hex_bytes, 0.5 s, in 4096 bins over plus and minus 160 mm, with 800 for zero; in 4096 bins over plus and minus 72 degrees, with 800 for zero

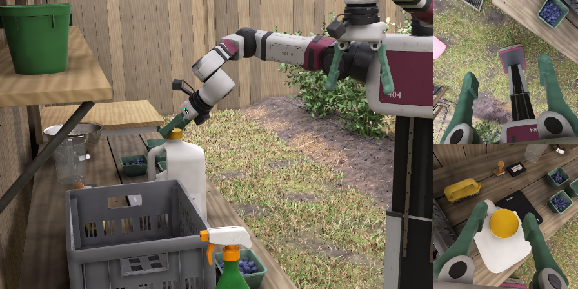R -137 379 1655, -66 64 40, 52 0 86, 60. L 272 187 1148, 0 100 0, -86 0 51, 100. Camera 656, -1 25 97, 100 3 0

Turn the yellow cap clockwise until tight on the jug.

8098057FE75D73C8A0613800802800800800800000
